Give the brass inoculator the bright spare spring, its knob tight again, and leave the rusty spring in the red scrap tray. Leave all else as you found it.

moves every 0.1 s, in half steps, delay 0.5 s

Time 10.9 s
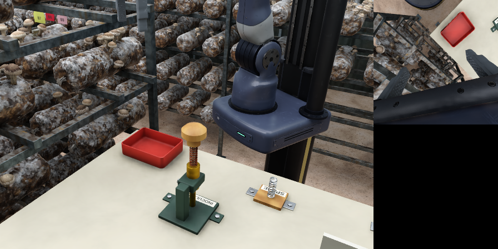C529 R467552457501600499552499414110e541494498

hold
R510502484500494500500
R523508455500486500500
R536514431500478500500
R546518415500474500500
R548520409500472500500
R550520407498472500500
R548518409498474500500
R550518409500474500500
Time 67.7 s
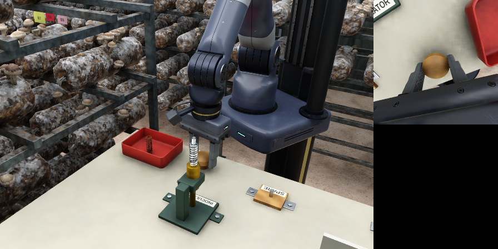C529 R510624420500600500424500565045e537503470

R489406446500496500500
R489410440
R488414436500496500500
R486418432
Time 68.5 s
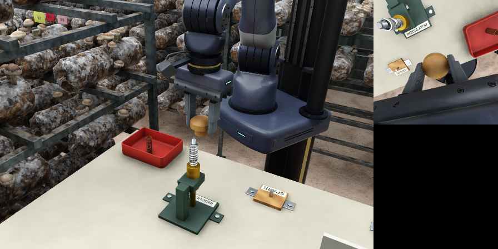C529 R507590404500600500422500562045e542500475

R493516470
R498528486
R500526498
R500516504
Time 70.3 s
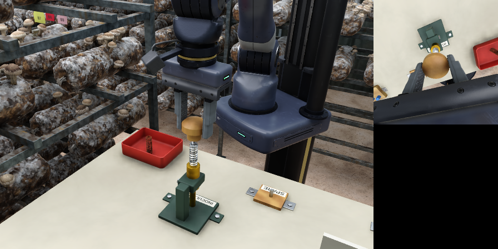C529 R503582383500600500419500559045e537509460

R500502502500546500500
R500502502498594500500
R500502502498610500500
R500502502498610500500
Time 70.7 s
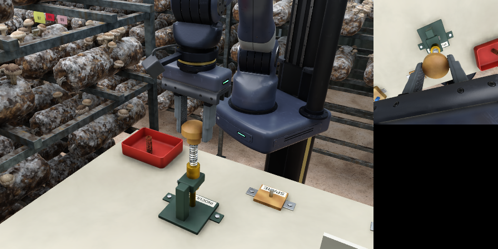C529 R503584383500600500419500559045e537509459

R500502502498610500500
R500502502498610500500
R500502502498612500500
R500502502498612502500
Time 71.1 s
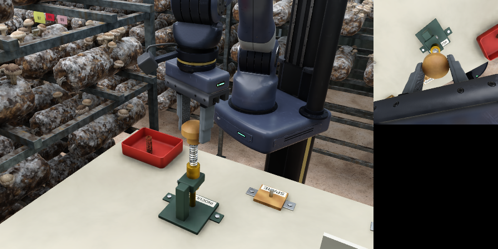C529 R503584383500600500444500583045e537509459

R500502502498614502500
R500502504498612502500
R500502504498610502500
R500502504498612502500
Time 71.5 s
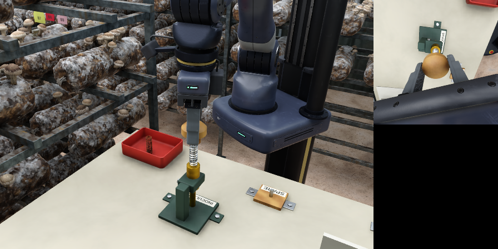C529 R503584383500600501522499597045e537509459

R502502504498612502500
R502502504498610502500
R502502504498610502500
R502502504498614502500
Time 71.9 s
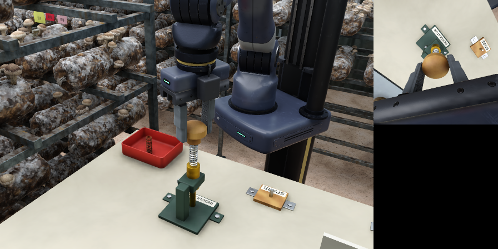C529 R503584383500600501587499549045e536509459

R502502504500614500500
R502502504500612500500
R502502504500612500500
R502502504500610500500
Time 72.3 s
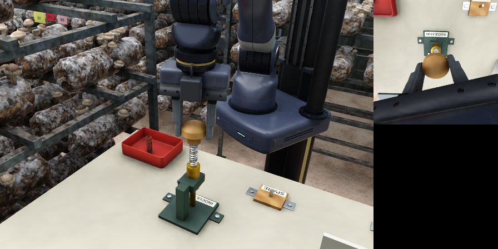C529 R503584383501600500595500469045e536509459

R502502504498612500500
R502502502498612500500
R502502502498612500500
R502502502498612500500
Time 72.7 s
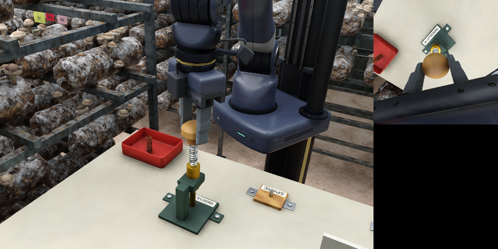C529 R503584383500600500540500408045e537509459

R502502502498614502500
R502502502498612502500
R502502502498610502500
R502502502498604502500
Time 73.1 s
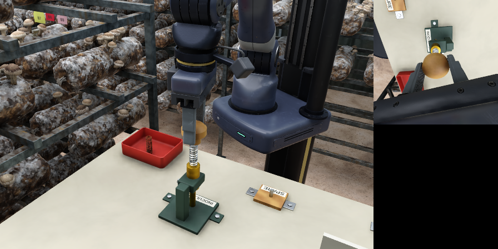C529 R503584383500600500459500409045e537509459

R502502502498566502500
hold
hold
R502502502500502502500
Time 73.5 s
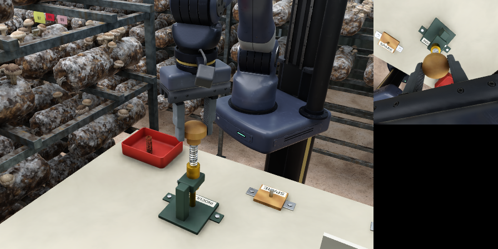C529 R503584383500600500405501469045e536509459

hold
hold
R500500502500496502510
R500500502500486502500
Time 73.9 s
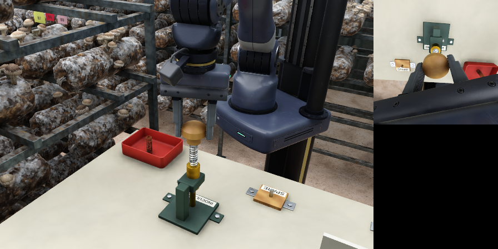C529 R503584383500600500402500518045e537509459

R500498502500450500500
R500496504500412500500
R500498504500396500500
R500498502500392500500
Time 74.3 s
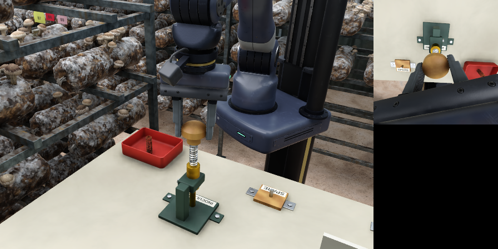C529 R503584383500600500402500519045e537509459

R500498502500392500500
R500498502500390500500
R500498504502392500500
R500498504502392500500
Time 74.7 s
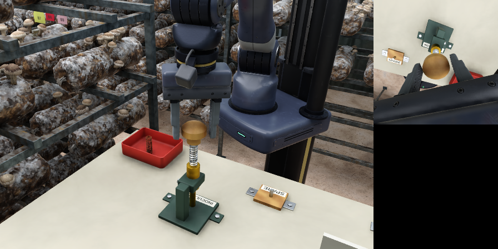C529 R503584383500600500402500481055e537509459

R500498502500392500500
R500498502500392500500
R500498504502390500500
R500500504502392500500
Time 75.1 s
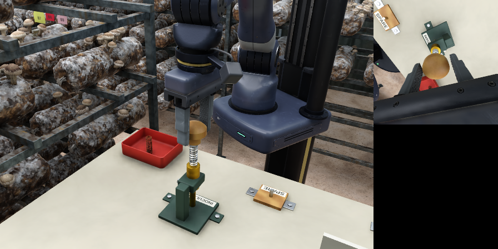C529 R503584383500600500447500415055e537509459

R500500502500390498500
R500498502500390498500
R498498502500390500500
R500498502502390500500
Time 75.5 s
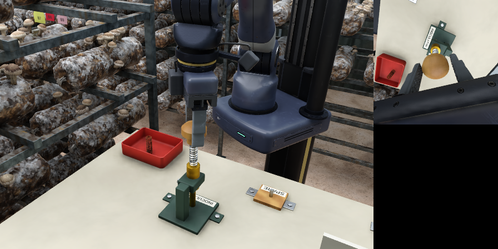C529 R503584383500600500526500403055e537509459

R500498504502390500500
R500498504500390500500
R500498504500390500500
R500498502500390500500
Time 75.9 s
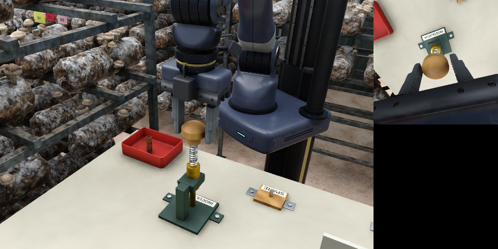C529 R503584383500600500588499453055e537509459

R500498502500390500500
R500498502500390500500
R500498504502392500500
R500498504502392500500
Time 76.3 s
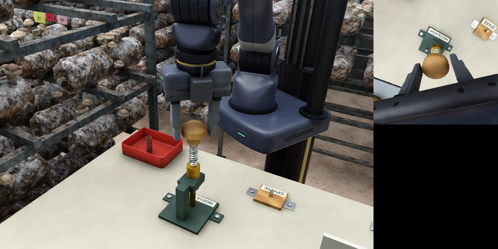C529 R503584383500600500594500533055e537509459

R500498502500392500500
R500498502500390500500
R500500504500392500500
R500500504500400500460
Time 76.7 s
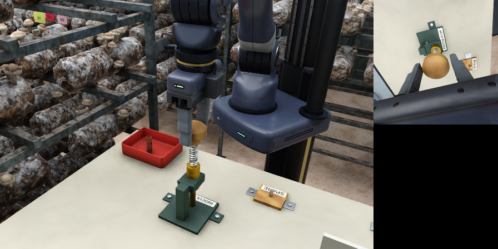C529 R503584383500600500539500592055e537509459

R500498502500434500460
R500498502500478500460
R500498502500538500460
R500498502500586500490
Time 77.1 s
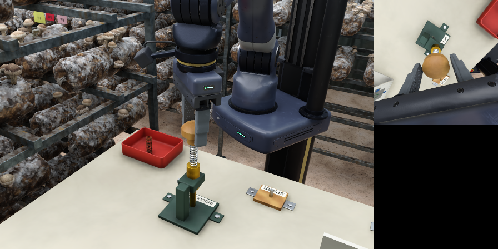C529 R503584383500600500458500591055e537509459

R500498502498606500490
R500498502498612500490
R500498502498612500500
R500498502498610500500
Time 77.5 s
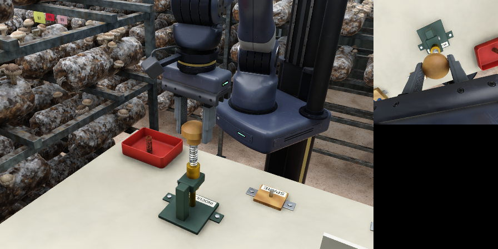C529 R503584383500600500420500561045e537509459

R500498502498610500500
R500498502498610502500
R500498502498610502500
R500498502498610502500
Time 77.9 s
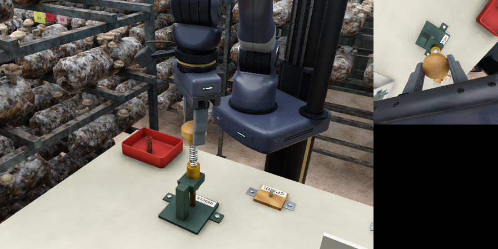C529 R503584383500600500481500598045e537509459

R500498502498612502500
R500498502498612502500
R500498502498612502500
R500498502498612504500
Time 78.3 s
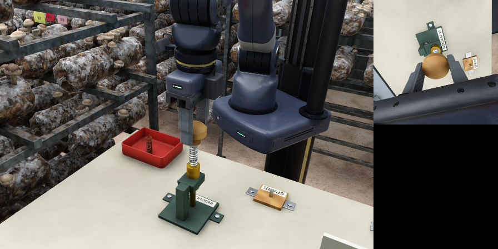C529 R503584383501600501560499580045e536509459

R500498502498610504500
R500498502498610504500
R500498502500610502500
R500498502500612502500
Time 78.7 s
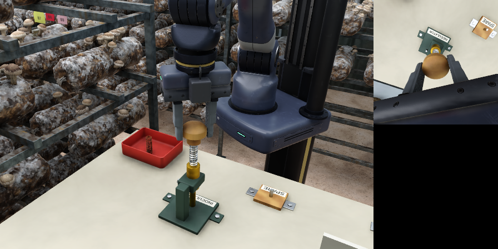C529 R503584383501600501600499510045e536509459

R500498502500612502500
R500498502500610500500
R500498502500610500500
R500498502500612502500
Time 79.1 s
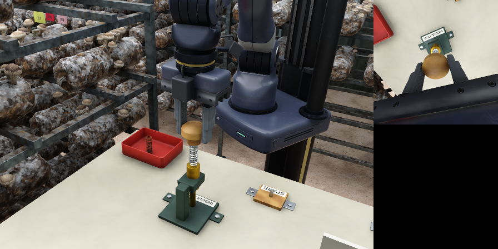C529 R503584383501600500574499432045e536509459

R500498502498610502500
R500498502498610500500
R500498502498610500500
R500498502498610502500
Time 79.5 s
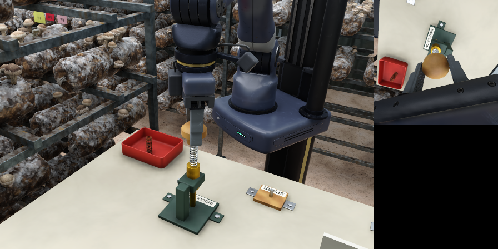C529 R503584383500600500500500400045e536509459

R500498502498612502500
R500498502498604502500
R500498502498564502500
R500498502498524502500
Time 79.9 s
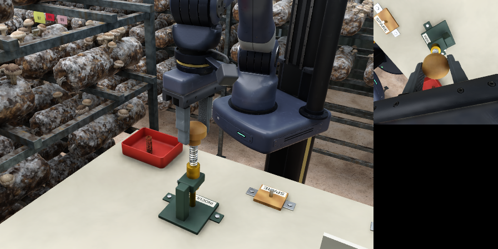C529 R503584383500600500425500433045e536509459

hold
hold
R500498502500496502510
R500498502500486502500
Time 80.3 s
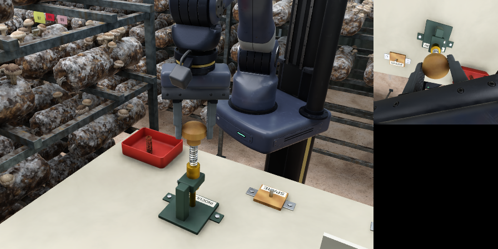C529 R503584383501600500400501508045e536509459

R500498502500450502500
R500498504500412500500
R500498504500394500500
R500498504500390500500
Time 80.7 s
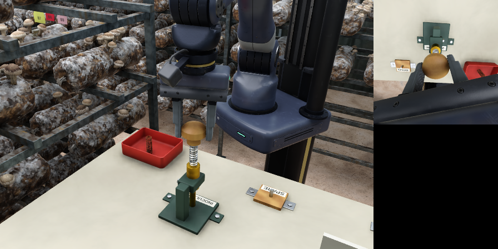C529 R503584383501600500402501519045e536509459

R500498502500390500500
R500498502500392500500
R500498502500392500500
R500498504502390500500
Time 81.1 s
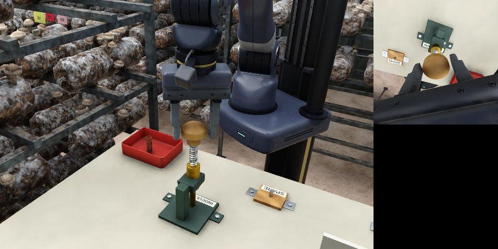C529 R503584383500600500402500483055e537509459

R500498504502392500500
R500500502500392500500
R500498502500390500500
R500498504502390500500
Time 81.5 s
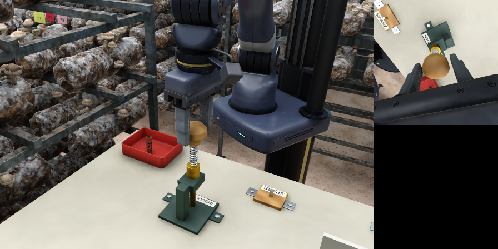C529 R503584383500600500446500416055e537509459

R500498502502390500500
R500498502500390498500
R500498504500392498500
R500498504500392500500
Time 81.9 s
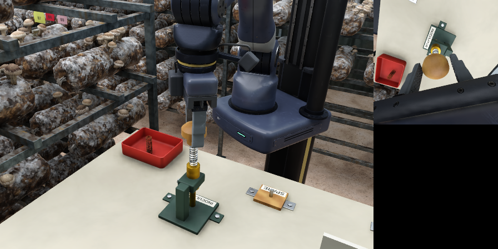C529 R503584383500600500526500403055e537509459

R500498502502392500500
R500498502502390500500
R500500502500392500500
R500498504500390500500
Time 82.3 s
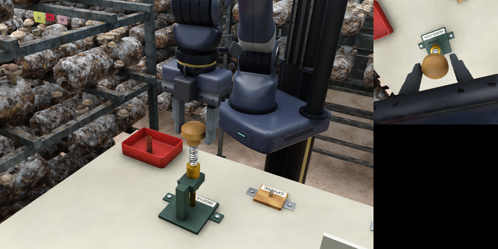C529 R503584383500600500589500454055e537509459

R500498504500390500500
R500498502500390500500
R500498502500392500500
R500498504500392500500
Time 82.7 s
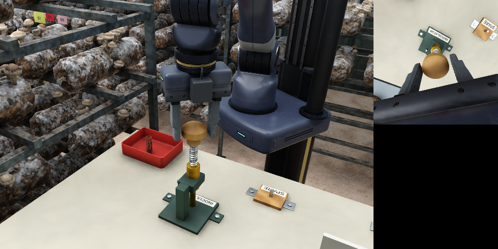C529 R503584383500600501594499533055e536509459

R500498504502392500500
R500498502502390500500
R500500502500390500500
R500498504500398500460
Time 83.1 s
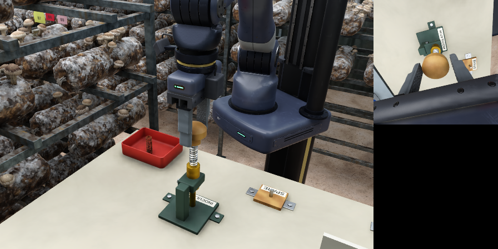C529 R503584383500600500539500592055e537509459

R500498504500432500460
R500498502500478500460
R500498502500540500460
R500500502498586500490
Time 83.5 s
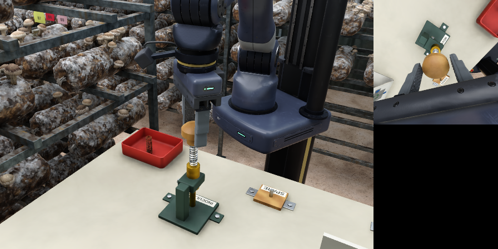C529 R503584383500600501459499591055e537509459

R500500502498606500490
R500500502498610500490
R500500502498612500500
R500500502498612500500
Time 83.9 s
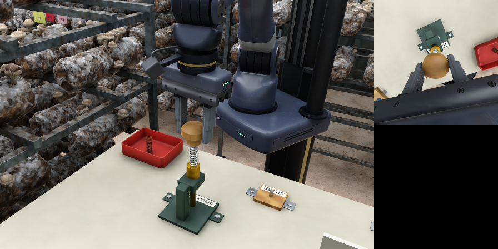C529 R503584383500600500421500561045e537509459

R500500502498610500500
R500500502498610500500
R500500502498610502500
R500500502498610502500
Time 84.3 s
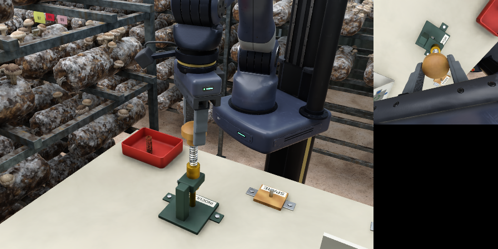C529 R503584383500600500481500598045e537509459

R500500502498612502500
R500500504498610502500
R500500504498610502500
R500500504498612502500
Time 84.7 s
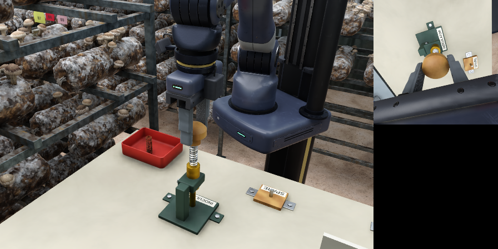C529 R503584383501600501561499579045e536509459

R500500504498612504500
R500500504500608502500
R500500504500608502500
R502500504500610502500
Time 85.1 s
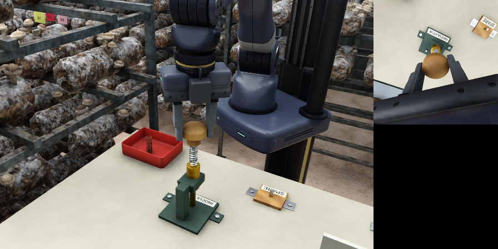C529 R503584383501600501600499509045e536509459

R502500504500612502500
R502500502500610500500
R502500502500608500500
R502500502500612500500
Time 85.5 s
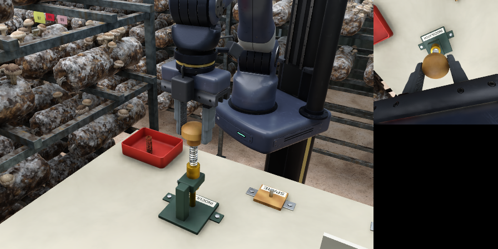C529 R503584383501600500573499432045e536509459

R502500502498612500500
R502500502498610500500
R502500502498610502500
R500500502498608502500
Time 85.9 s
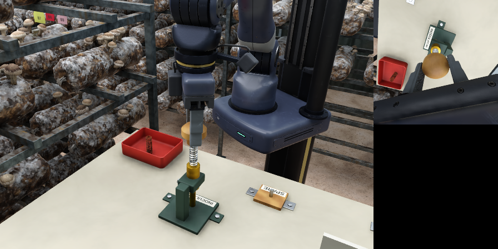C529 R503585383500600500500500400045e536509459

R500500502498610502500
R500500502498604502500
R500500502498566502500
hold
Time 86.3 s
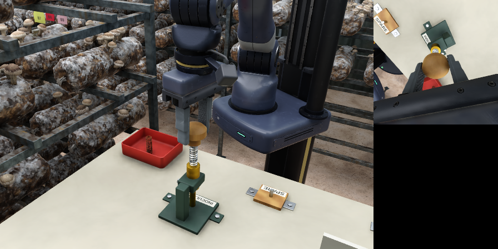C529 R503585383500600500425500434045e536509459

R500498502500504502500
hold
hold
R500498502500496502510
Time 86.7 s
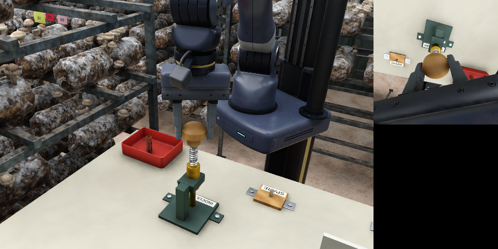C529 R503585383501600501400501508045e536509459

R500498502500486502500
R500498502500448502500
R500498502500410500500
R500498502500394500500
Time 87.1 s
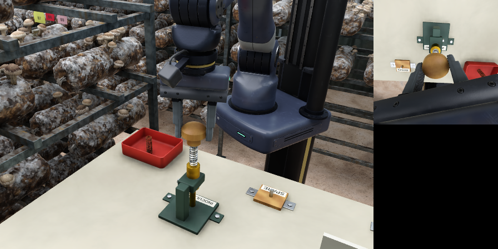C529 R503585383501600500402501519045e536509459

R500498504500392500500
R500498504500392500500
R500498502500392500500
R500498502502390500500
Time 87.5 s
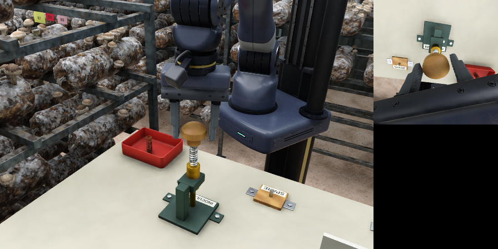C529 R503585383500600500400500501055e537509459

R500498502502392500500
R500498502500390500500
R500500504500392498500
R498498504502390500500
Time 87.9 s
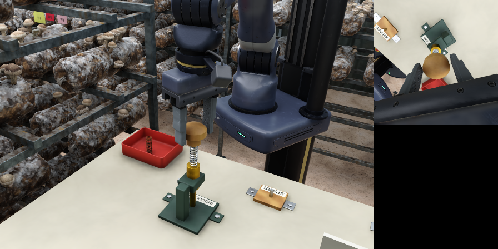C529 R503585383500600500430500428055e537509459

R498498502502390500500
R502498502500390500500
R500500504500392500500
R500498504500390500500
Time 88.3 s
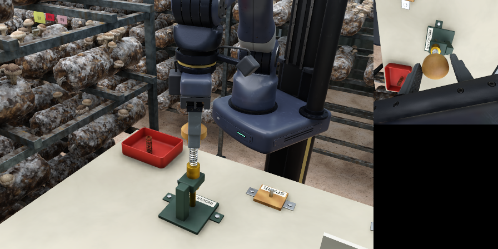C529 R503585383500600500505500400055e537509459

R500498502502392500500
R500498502502392500500
R500498502502390500500
R500498504500392500500
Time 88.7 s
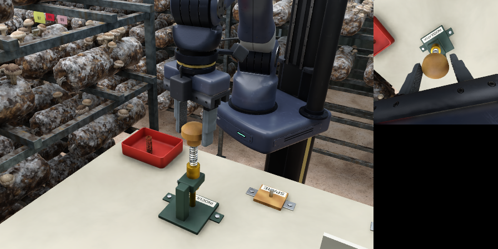C529 R503585383500600500577500436055e537509459

R500498504500390498500
R500498504502390500500
R500500502500390500500
R500498502500392500500
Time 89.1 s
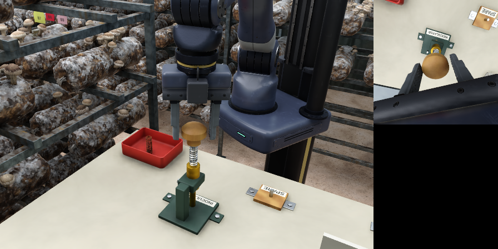C529 R503585383500600500599500514055e537509459

R500498502500392500500
R500498502502390500500
R500498502502392500500
R500498504500390500500
